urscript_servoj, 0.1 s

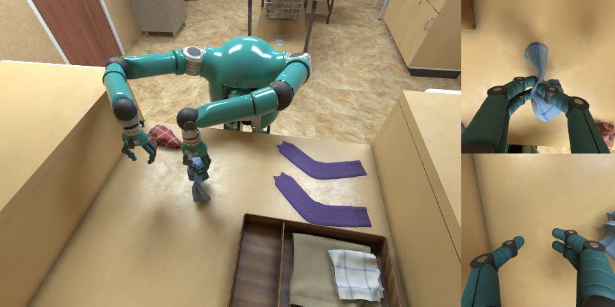R joints 101 74 -75 92 96 -93 -60, 524 -316 167, 5 -9 -99, -18 98 -9, 45, tips 0 -32 146, 12 30 147, -12 30 147. L joints 119 19 -85 61 -77 86 -22, 530 -86 155, 9 0 -100, 5 -100 0, 0, tips 0 6 143, 12 -9 145, -12 -9 145. Torso joints 459. Base. Camera 1015 179 878, -62 -17 -77, -21 98 -5
servoj([1.7647, 1.2996, -1.3080, 1.6065, 1.6810, -1.6254, -1.0493]) # right
rq_move(165) # right
set_thumb([0.000, -0.032, 0.146]) # right
set_index([0.012, 0.030, 0.147]) # right
set_middle([-0.012, 0.030, 0.147]) # right
servoj([2.0759, 0.3394, -1.4767, 1.0574, -1.3413, 1.4932, -0.3768]) # left
rq_move(255) # left
set_thumb([0.000, 0.006, 0.143]) # left
set_index([0.012, -0.009, 0.145]) # left
set_middle([-0.012, -0.009, 0.145]) # left
set_torso([0.459])
set_base([0.000, 0.000, 0.0000])

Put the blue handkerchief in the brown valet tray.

rq_move(164) # right
set_thumb([0.000, -0.031, 0.146]) # right
servoj([2.1040, 0.3819, -1.4714, 1.1234, -1.3484, 1.4978, -0.3442]) # left
set_thumb([0.000, -0.010, 0.134]) # left
set_index([0.012, 0.005, 0.139]) # left
set_middle([-0.012, 0.005, 0.139]) # left
